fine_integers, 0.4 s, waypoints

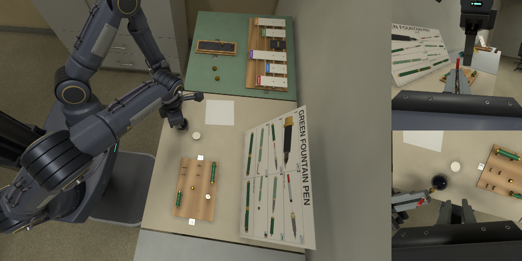R 428 153 183, -1 0 -100, 39 -92 0, 22. L 418 225 167, 50 -86 0, -86 -50 0, 5. Base. Camera 575 -185 895, -9 40 -91, 99 14 -4
42793,15311,18253,30797,6178,-99,2153,41833,22481,16703,15826,-9112,15899,497,0,0,0

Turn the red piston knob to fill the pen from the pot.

42785,15325,18246,30795,6177,-101,2153,41808,22419,15339,15823,-9112,15897,42,3,-21,2
